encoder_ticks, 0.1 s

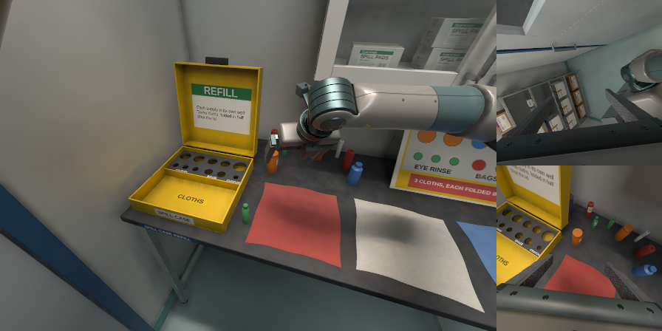R joints 102 43 -88 129 -111 89 84, 603 -174 164, 57 1 -82, 2 -100 0, 128. L joints 128 -5 5 90 10 100 74, 48 290 666, -63 24 -73, 63 -39 -67, 128. Torso joints 568. Base. Head -5 38. Camera 141 -9 506, 78 -7 -62, -9 -100 0
3212,2539,1048,3510,785,3062,3006,128,3505,1989,2102,3076,2162,3186,2888,128,568,0,0,2048,1991,2480

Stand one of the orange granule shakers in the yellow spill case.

3212,2540,1048,3511,785,3062,3006,128,3505,1989,2102,3076,2162,3185,2888,128,568,1,-2,2064,1991,2480
